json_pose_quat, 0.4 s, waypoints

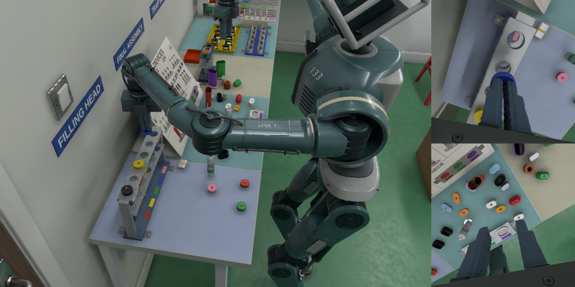R 420 -420 317, -1 0 -100, -35 -94 0, 32. L 590 85 254, 1 -1 -100, -99 -17 0, 5. Base. Camera 244 899 991, 12 -72 -69, -99 -16 0
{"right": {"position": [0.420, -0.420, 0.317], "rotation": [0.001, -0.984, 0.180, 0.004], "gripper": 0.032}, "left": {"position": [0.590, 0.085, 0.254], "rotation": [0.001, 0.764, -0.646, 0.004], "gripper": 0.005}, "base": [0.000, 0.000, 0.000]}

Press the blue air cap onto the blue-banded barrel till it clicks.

{"left": {"position": [0.592, 0.085, 0.244], "rotation": [-0.003, 0.763, -0.646, 0.002], "gripper": 0.000}}
